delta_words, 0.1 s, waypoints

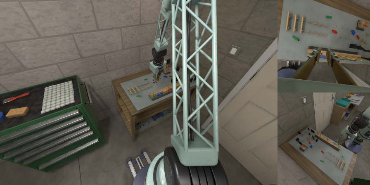R 181 651 849, 9 96 26, 85 -21 48, 26. Base. Camera 860, 0 70 72, 100 0 0

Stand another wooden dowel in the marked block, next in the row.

R left 53 up 18 away 14 tipnear 7 ccw 1 tipright 4 B500500500
